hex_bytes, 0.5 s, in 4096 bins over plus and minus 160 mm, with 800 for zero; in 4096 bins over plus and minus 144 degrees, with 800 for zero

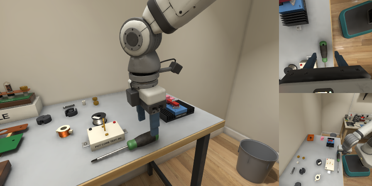R 15 208 316, 5 99 11, 45 8 -89, 61. Base. Camera 1107, -1 35 94, 100 3 0

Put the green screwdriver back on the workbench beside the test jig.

93D9E45F58B274E8105E0800800800
